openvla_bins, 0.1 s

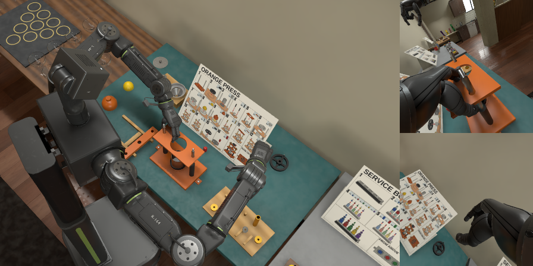R 201 68 1427, 12 14 98, 37 -93 9, 19, tips 12 18 104, 13 61 105, 5 36 62, -8 33 56, -18 33 50. L -130 7 1693, -19 75 64, -69 -56 45, 49, tips 12 -9 104, 19 -76 106, 4 -66 105, -8 -36 47, -18 -35 43. Base. Camera 1622, 5 -52 -85

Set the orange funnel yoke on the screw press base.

128 128 128 128 128 128 59 128 128 128 128 128 128 128 128 128 128 128 128 128 128 128 128 132 135 128 128 128 109 128 128 128 128 128 128 128 128 128 128 128 128 128 128 128 128 128 128
